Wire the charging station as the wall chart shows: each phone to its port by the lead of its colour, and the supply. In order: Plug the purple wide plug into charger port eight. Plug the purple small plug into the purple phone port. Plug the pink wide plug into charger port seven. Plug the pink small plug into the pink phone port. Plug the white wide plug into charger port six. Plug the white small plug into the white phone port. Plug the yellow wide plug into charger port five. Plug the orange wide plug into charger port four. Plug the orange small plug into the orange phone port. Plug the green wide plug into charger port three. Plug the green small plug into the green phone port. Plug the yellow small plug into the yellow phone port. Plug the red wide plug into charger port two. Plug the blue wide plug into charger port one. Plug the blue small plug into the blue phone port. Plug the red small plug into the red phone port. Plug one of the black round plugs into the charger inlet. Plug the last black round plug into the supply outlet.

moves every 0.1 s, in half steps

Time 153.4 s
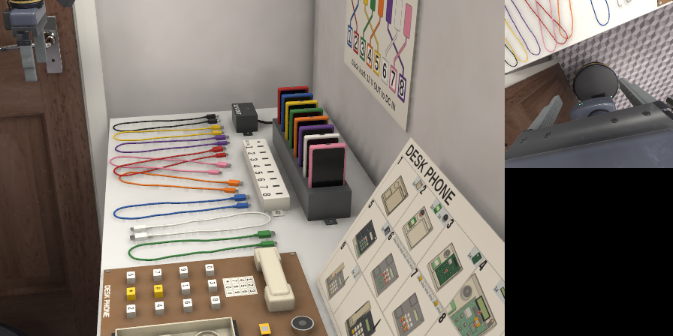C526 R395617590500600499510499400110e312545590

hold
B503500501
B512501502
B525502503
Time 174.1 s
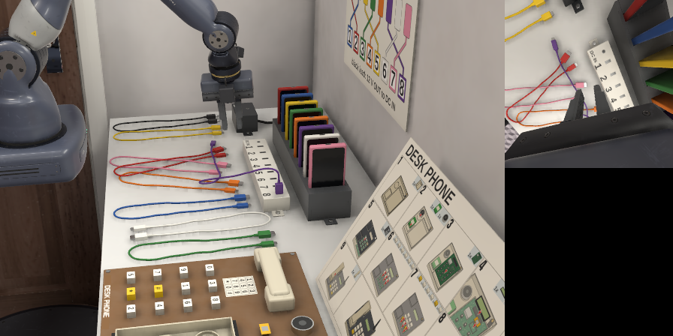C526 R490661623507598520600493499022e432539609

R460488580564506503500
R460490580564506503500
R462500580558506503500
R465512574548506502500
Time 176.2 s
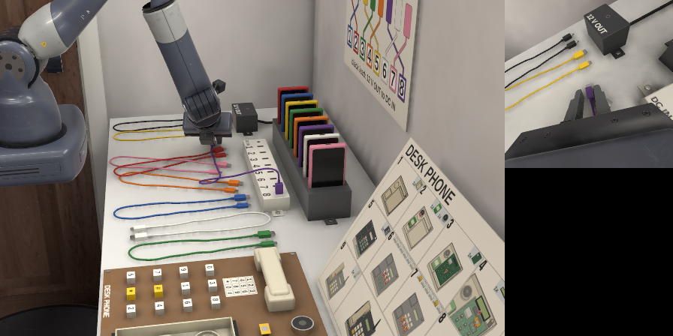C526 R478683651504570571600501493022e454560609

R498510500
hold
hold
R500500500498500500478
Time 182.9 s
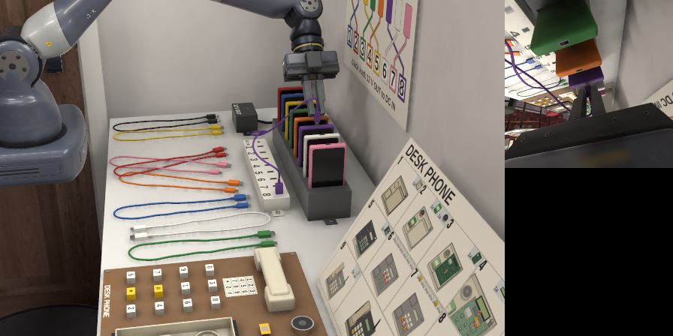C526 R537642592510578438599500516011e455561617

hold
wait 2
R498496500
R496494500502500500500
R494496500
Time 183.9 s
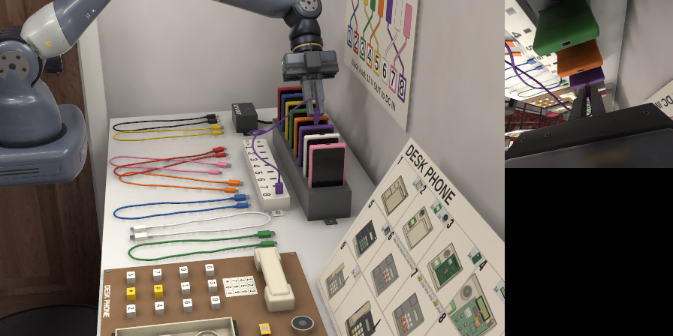C526 R536643592510578438599500516011e454561617

R498510498
R498514500
R498518498
R498524498
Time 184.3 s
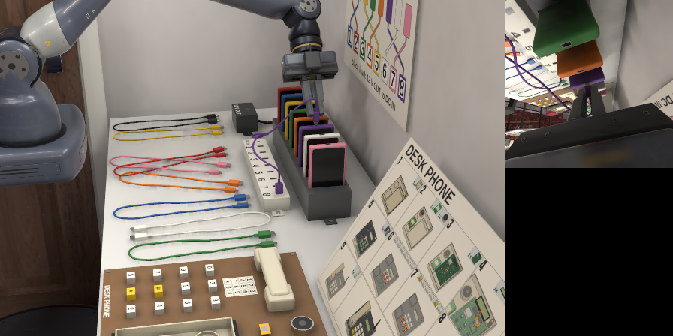C526 R536643593511577437599499516011e455561618

R498528498
R500500498502500500500
R498500498504500502500
hold
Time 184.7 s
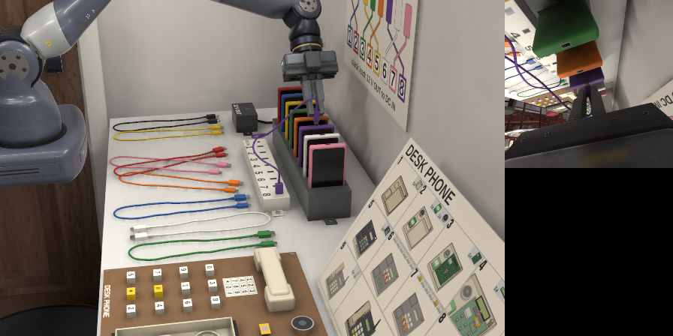C526 R537643593511578438599499516011e454561618

hold
hold
hold
hold
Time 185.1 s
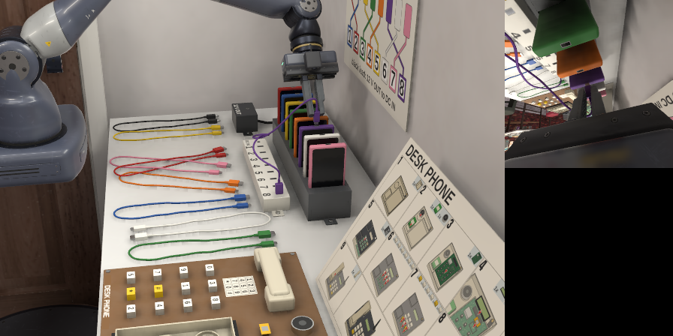C526 R537643593511578438599499516011e454561618

R498496498
R500492500
hold
hold
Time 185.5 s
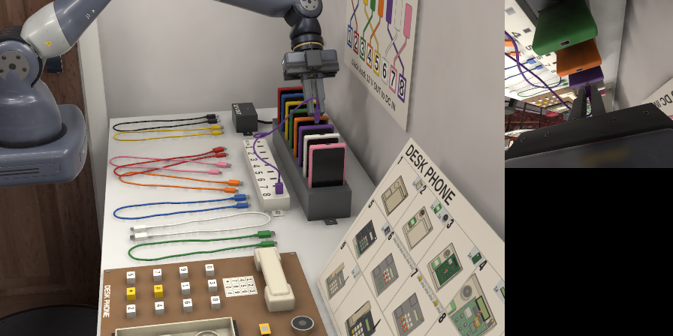C526 R537642593510578438599500516011e454561618

hold
hold
hold
R496496498
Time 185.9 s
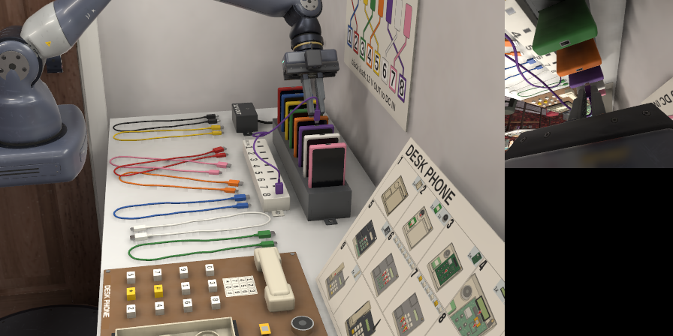C526 R537642593510578438599500516011e454561618

R494494494498500500500
R494498494
R496506496
R498508498
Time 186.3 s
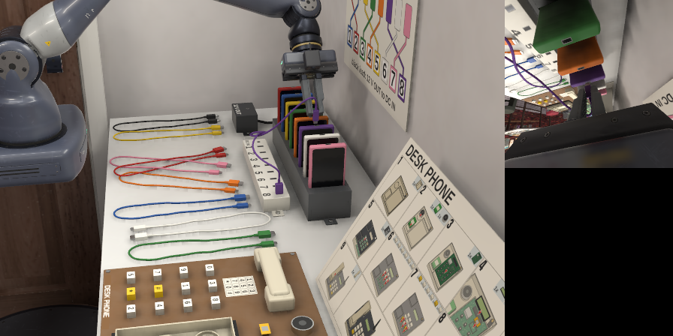C526 R536642592510577437599500516011e454561617

R498510500
R498510500
R498512500
R498516500
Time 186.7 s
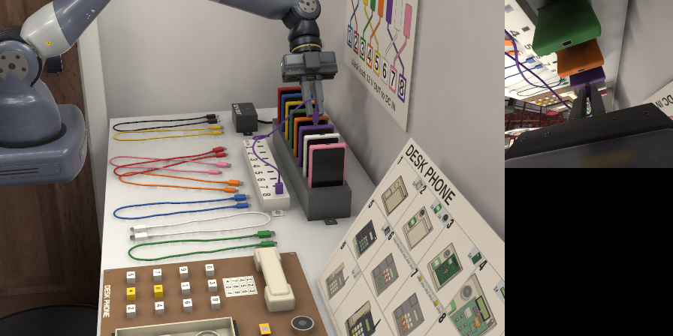C526 R536643592511577437599500516011e454561618

R498520498
R498526498
R498530498
R500500498502500500500
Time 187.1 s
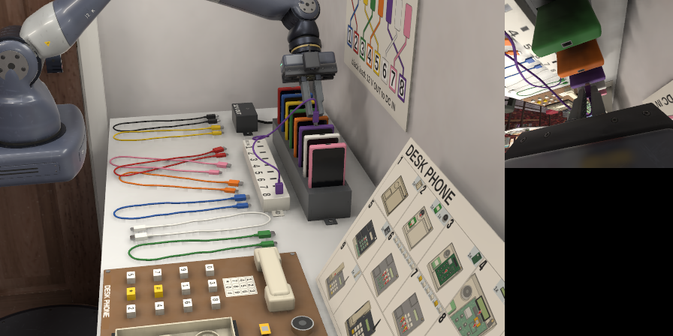C526 R536643592511576436599499516011e455562618

hold
hold
hold
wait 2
R498496500
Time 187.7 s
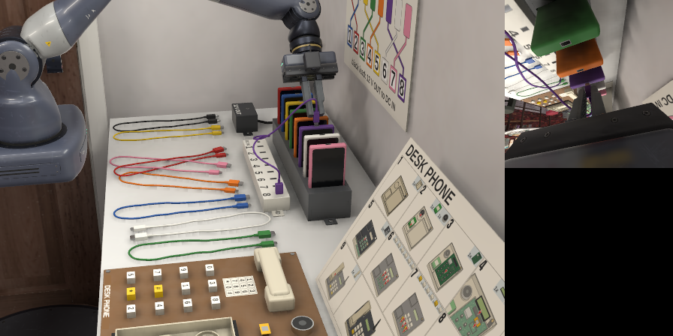C526 R536643592511576437599499516011e454561618

R498492500
R498492500500500498500
hold
hold
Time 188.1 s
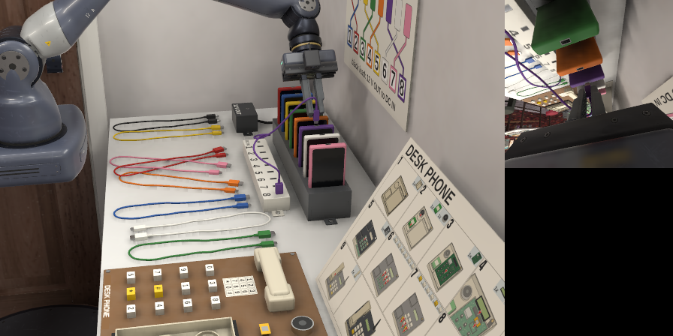C526 R536642592512576437599498516011e454561618

hold
hold
R496496500500500502500
R496494502500500504500
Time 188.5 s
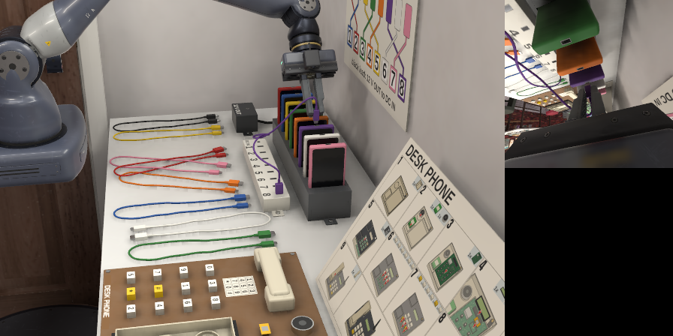C526 R536642592511576436599499516011e454561618

R496500502
R498506500
R498508498
R498510498
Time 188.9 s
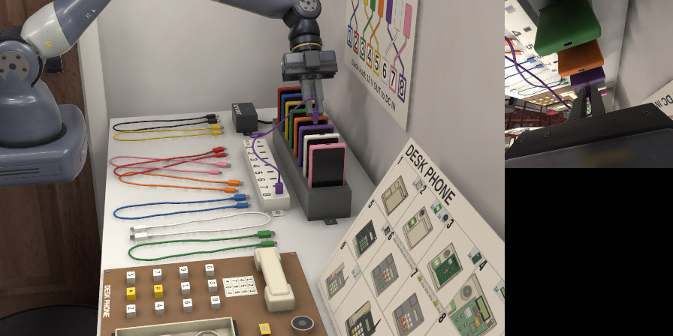C526 R536643593510577436599500516011e454561618

R498510498
R498514500
R498518500
R498522498
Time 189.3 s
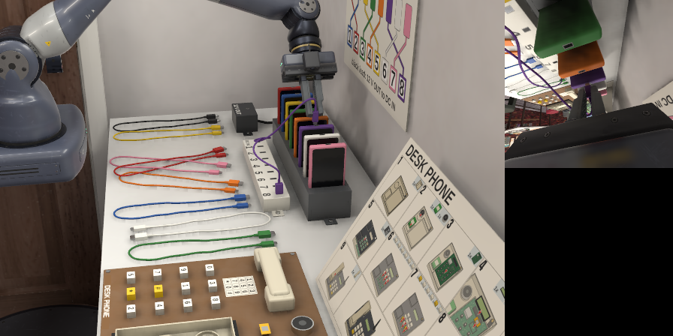C526 R536643593511576435599500516011e455562618

R498526498
R500500498500500500500
R500500498504500502500
hold
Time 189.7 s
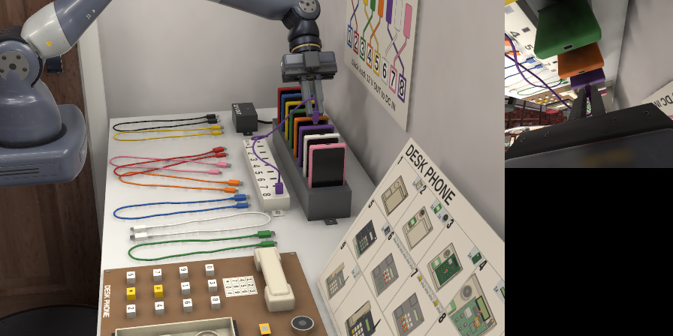C526 R536643593511575435599500516011e455562618

hold
hold
hold
hold
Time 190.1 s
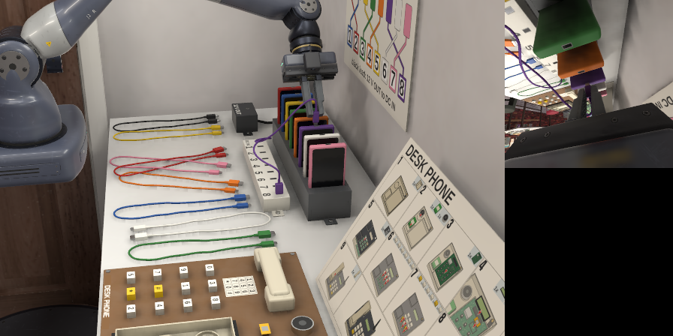C526 R536643593510576436599500516011e455562618

hold
R498494498502500500500
R498490498
R500488498
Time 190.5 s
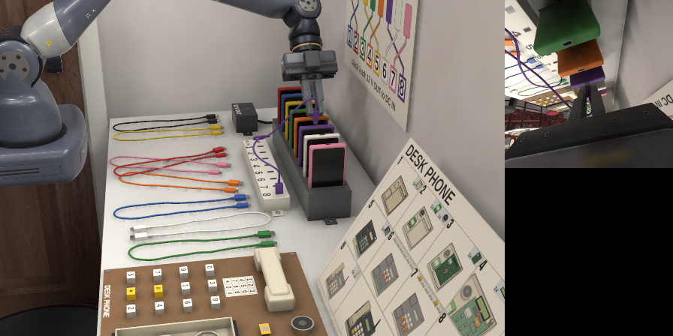C526 R536642592510577437599500516011e454561618

R500492496
R500496492
R500500490498498500500
R500504492
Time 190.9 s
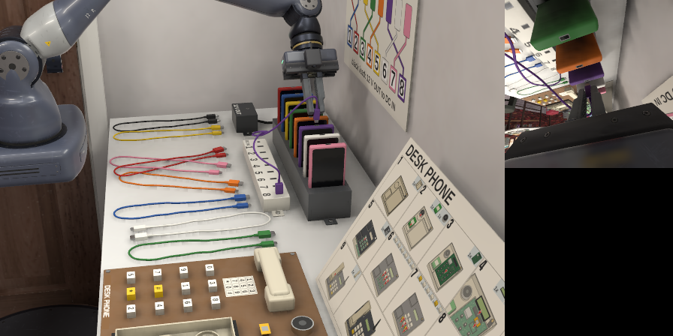C526 R536641591511577437599500517011e454561617

R498508496
R498510498
R498508498
R498510498
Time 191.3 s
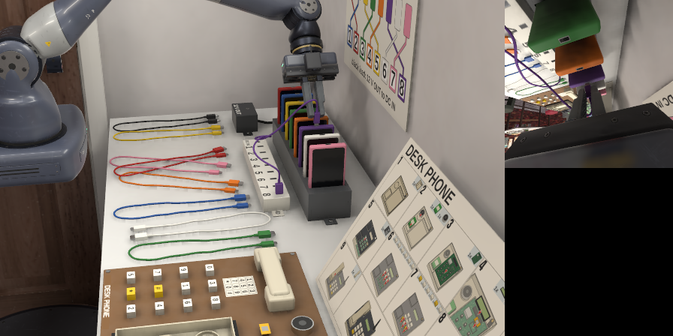C526 R537643591511576436599500517011e455561617

R498512498
R498516498
R498518498
R498520498
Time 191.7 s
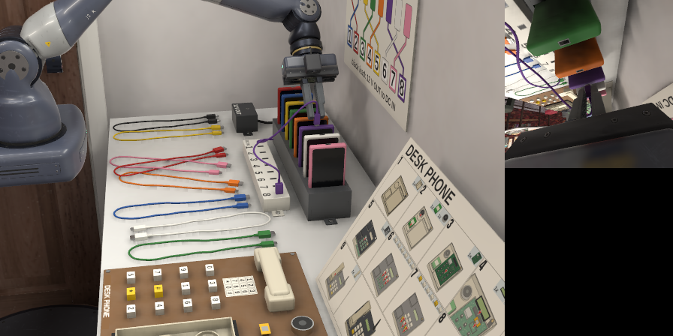C526 R537644591511576436599500517011e455562618

R498522498
hold
hold
hold
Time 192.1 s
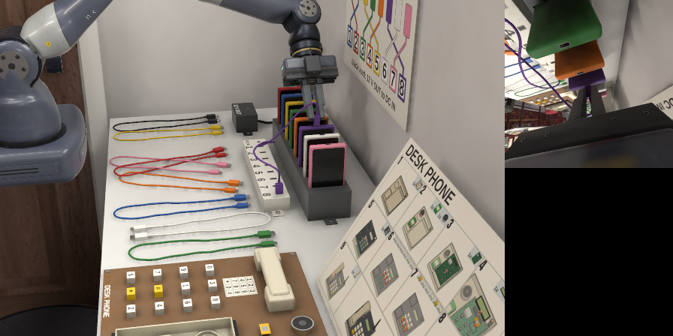C526 R537644591511576436599500517011e455562618

R498508498500500502500
R498500498500500500510
R498498498
hold
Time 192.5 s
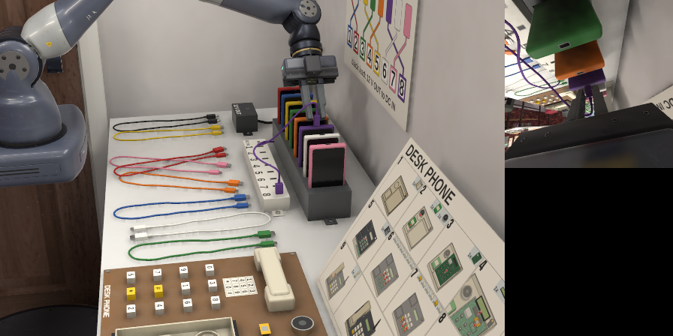C526 R537645591511575435599500517021e455562618

hold
hold
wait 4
R496498500
hold
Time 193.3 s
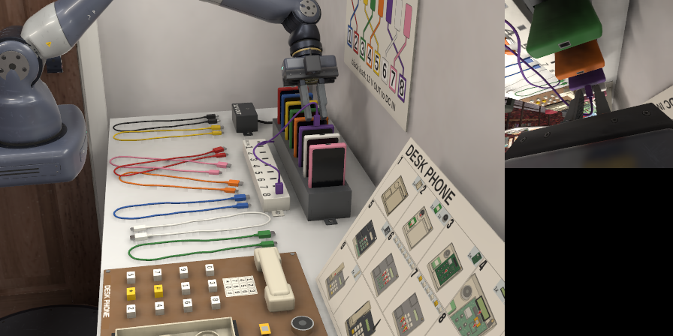C526 R536644591511576435599500517021e455562618

hold
hold
R498488508500500500505
R493476520
R478460541502498500500
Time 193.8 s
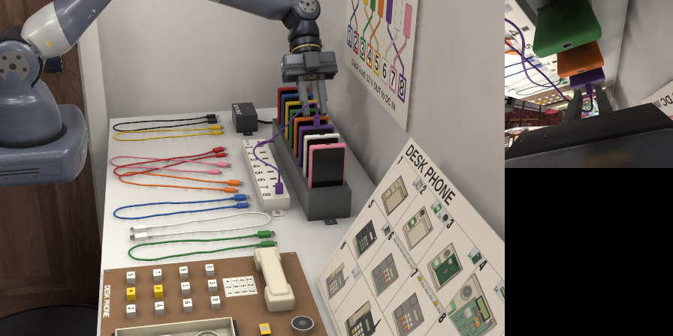C526 R536642593511576435599500517026e454561619

R460456556508496498500
R442472557524502491500
R434496547539508482500
R440510535547516478500
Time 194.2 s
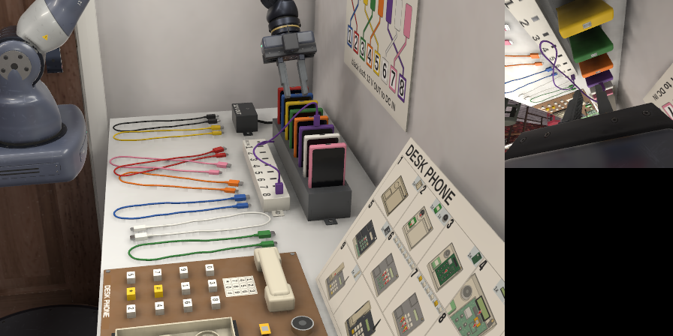C526 R525637605517584448598490515026e442548620

R447514526549522476500
R455514522547528476500
R457514522547530478500
R457514520545534478500
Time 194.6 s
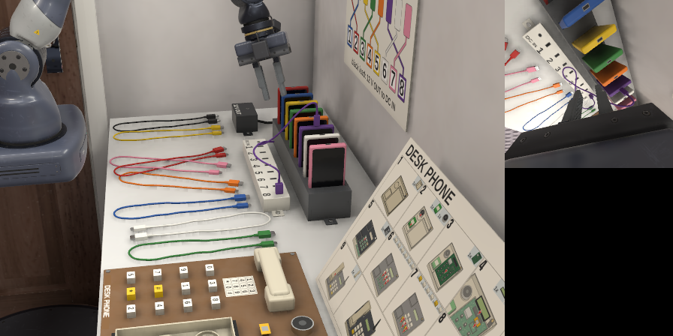C526 R515640611526594476595471489026e430538614

R457512518543536480500
R457512518543538480500
R459512518541538480500
R459512516539542482500
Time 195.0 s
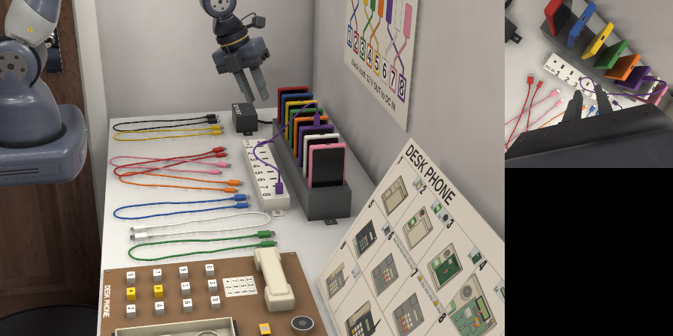C526 R505643615537593498581466453026e421532610

R461510514535542484500
R461510514533540484500
R463510514531538487500
R464510512528536489500
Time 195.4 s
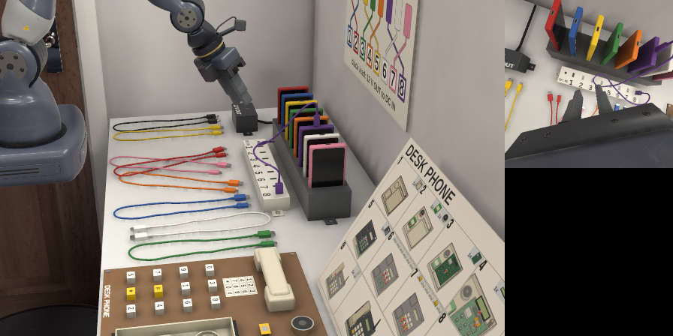C526 R498645618547588507561472426026e415529609

R468508509522532489500
R470508507520528491500
R470506509520528491500
R470506509518528491500
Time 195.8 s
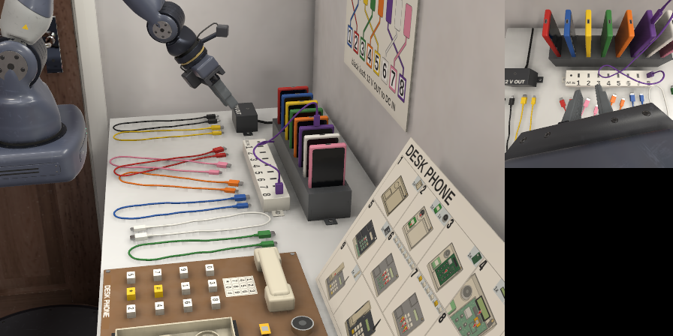C526 R491647620556582509540483410026e412528610

R468508509518530491500
R464510510518532489500
R460514508516534489500
R454526508516540489500
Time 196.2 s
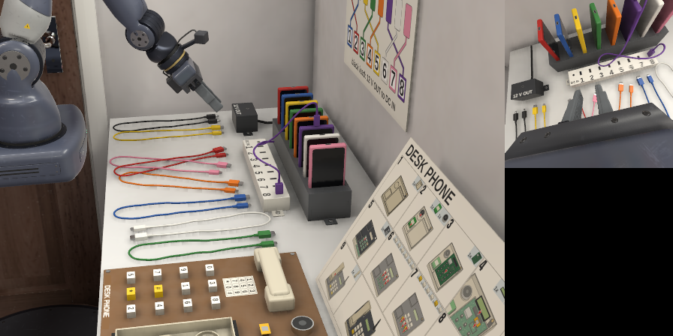C526 R484649622564577505516493402026e411528613

R456540508513546487500
R480556499508544490500
R508570490502540492500
R527566487498526496500
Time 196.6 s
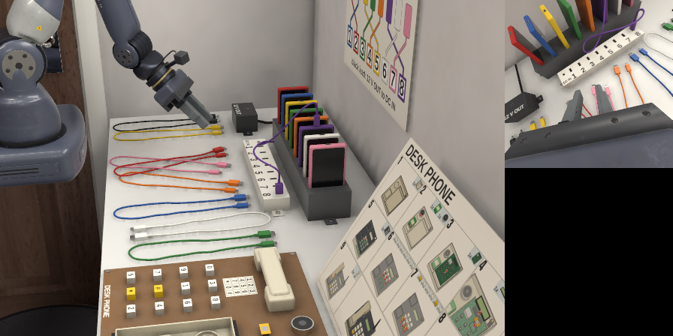C526 R479661622569571486480501402026e425536625

R534548488498512498500
R526528489
R516516493500502500500
hold
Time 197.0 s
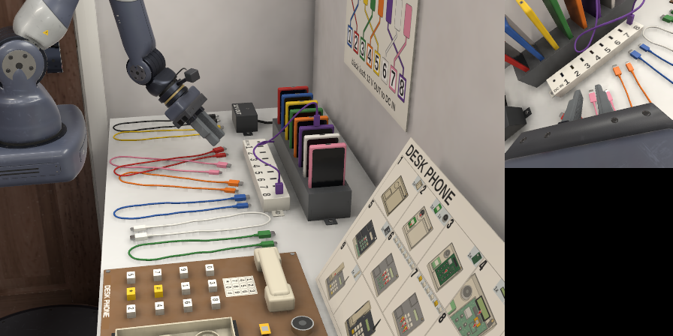C526 R484669620569570481474500403026e435544628

R500502500
hold
hold
R500498498
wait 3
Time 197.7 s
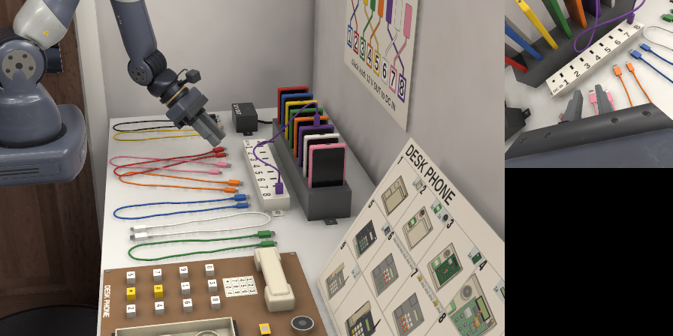C526 R485669620568570481474500404026e435544628

R500508500
R500520500
R502532498500502500500
R502540498
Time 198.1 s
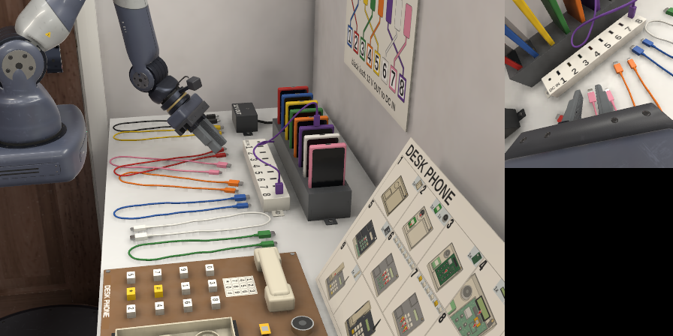C526 R485673620568570481473500404026e439548629

R502542498500502502500
R502538498500504500500
R500532498
R498526500
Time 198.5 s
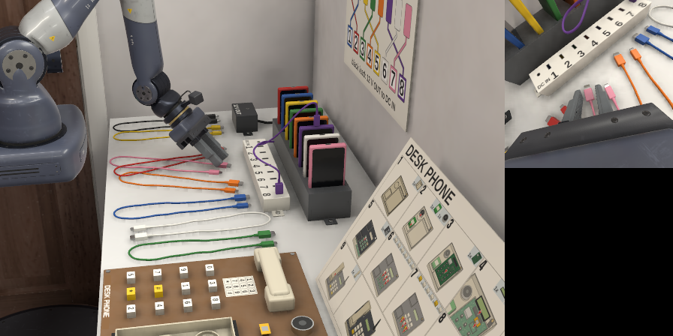C526 R486683620568571479471500404026e446556633

R498516500
R498508498
R498504498
hold
hold
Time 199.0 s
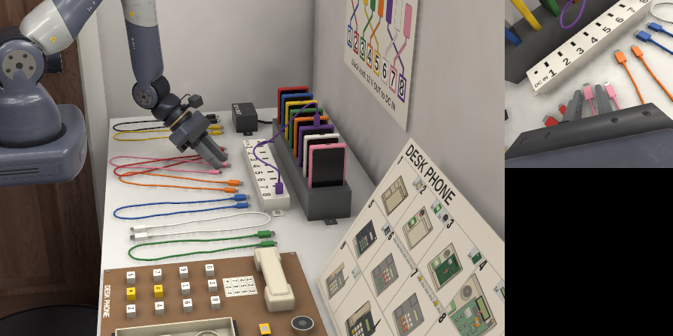C526 R486684620568570479471500404026e448558634

R498504498502500502474
hold
hold
hold
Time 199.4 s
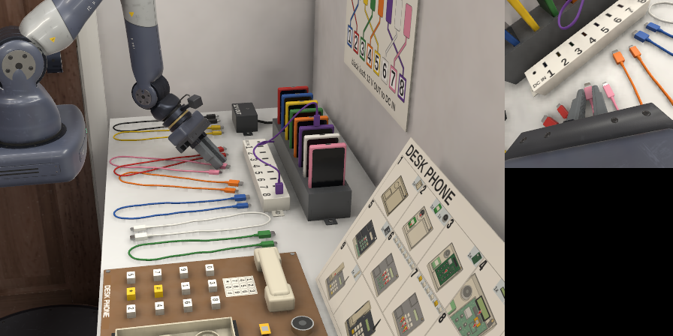C526 R485684620568570479471500404015e448558633

hold
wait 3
R502490502
R502472502502496502500
R504450502502488504500
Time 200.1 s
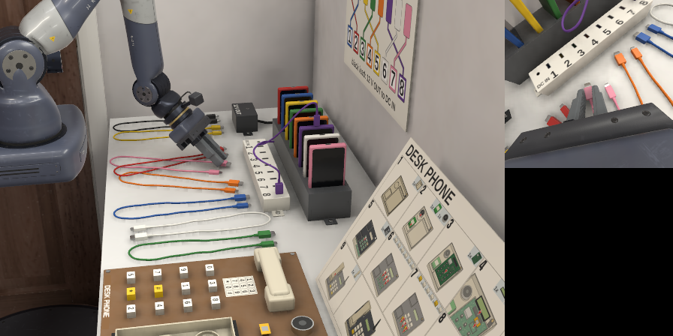C526 R486682620568571481472500404015e446555632

R506436506504478508500
R510444508503466516500
R512460507497454522500
R514472507493452520500
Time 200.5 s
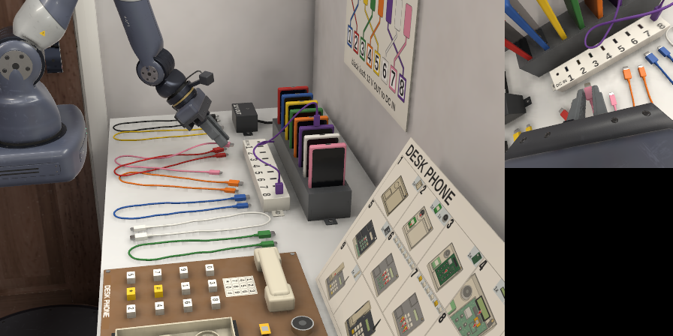C526 R488670622562578497496499400015e435542620

R512480505491456516500
R514484505489462515500
R512488503487466513500
R512490503486468511500
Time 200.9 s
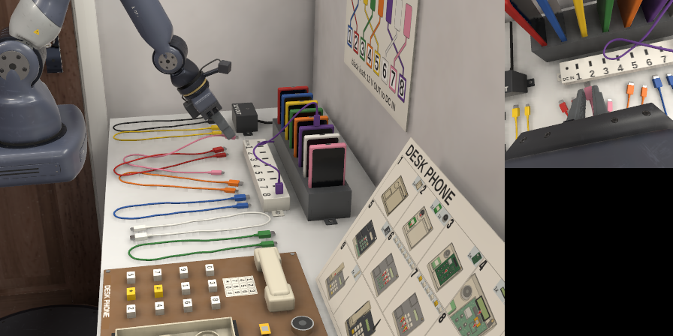C526 R491667623552585507527491404015e431538615

R512492503484470509500
R512494503484470509500
R512496503482470511500
R512496501482468511500
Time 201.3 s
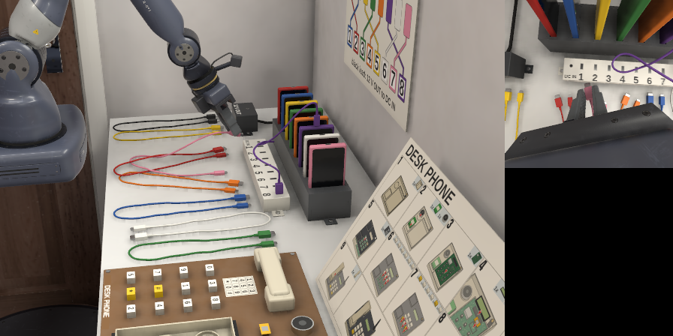C526 R493666624544590507549483414015e430538614

R514496499478466511500
R514496497475464513500
R516496497473462513500
R518498493469462513500
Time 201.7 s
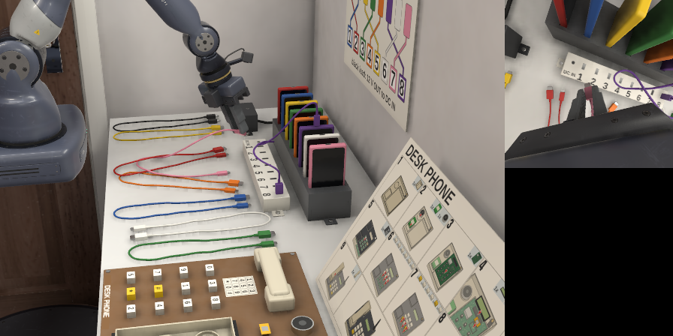C526 R497665624534594501572475435015e432539615

R518498491465460516500
R518498489461460518500
R519500485459462518500
R517502481457464518500
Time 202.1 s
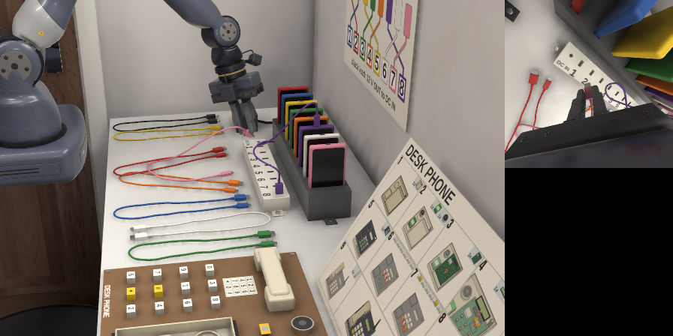C526 R501665621524595482590471468015e436543620

R515502479455464518500
R515504477453466518500
R513504473451468520500
R511504471451472520500
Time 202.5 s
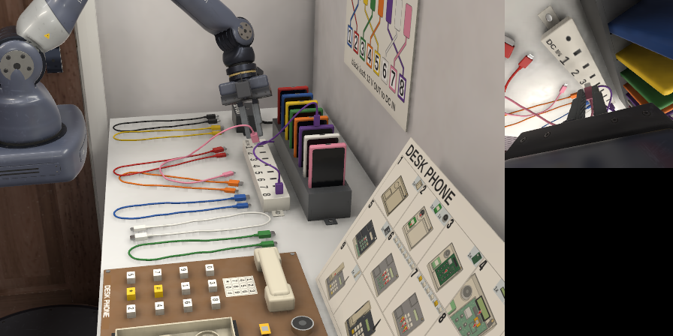C526 R505666616518587454598480502015e442550626

R512504465453476520500
R518508447459484516500
R521510431470492511500
R520510417484496507500
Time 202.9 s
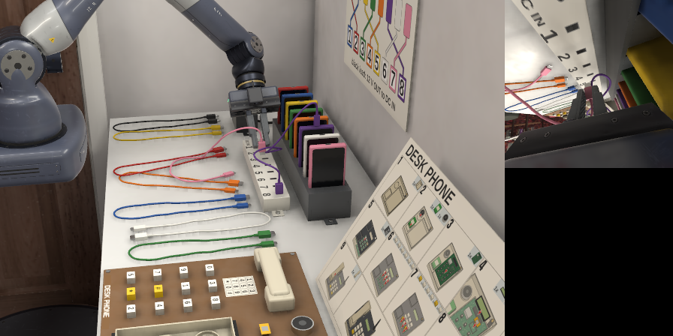C526 R509668606515572433598496518015e450559629

R518508411
R514504421
R509502442
R504500462500500498500
